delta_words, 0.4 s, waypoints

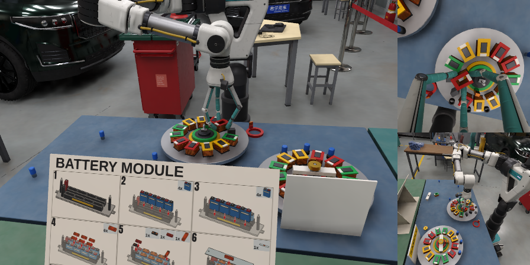R 52 488 904, 0 100 -1, -91 0 42, 35, tips 0 -25 199, 20 11 199, -21 12 199. Base. Camera 573, -2 49 87, 100 4 0

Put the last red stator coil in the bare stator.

R right 17 down 3 away 62 tipaway 1 close 15t500508498i493495498m509493497 B500500500
